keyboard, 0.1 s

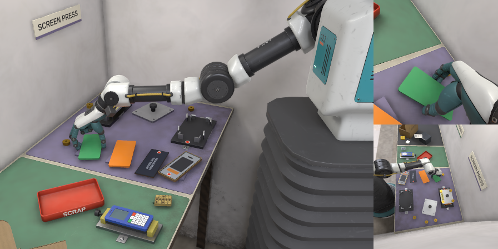R -299 670 1004, 0 100 0, -99 0 -13, 64, tips 16 0 125, 24 81 125, 7 76 125, -9 41 58, -21 40 53. Base. Camera 687, 2 50 87, 100 -4 0

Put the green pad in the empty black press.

> r2 x16 little 0 1 -1
